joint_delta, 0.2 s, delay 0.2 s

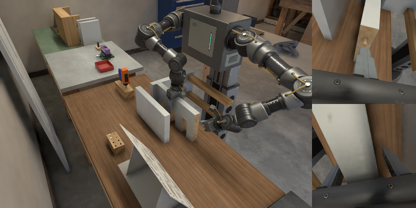R joints 91 -16 -115 104 -66 -5 119, 335 64 138, 0 -1 -100, 100 0 0, 72. L joints 56 80 -92 117 -30 26 34, 335 302 173, 1 -82 -57, -100 -1 0, 0. Torso joints 807. Base. Camera 997 930 937, -42 -69 -59, -85 52 -1

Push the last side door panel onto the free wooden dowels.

R521503521518488516514500 L502505502498496508498501 B500500500
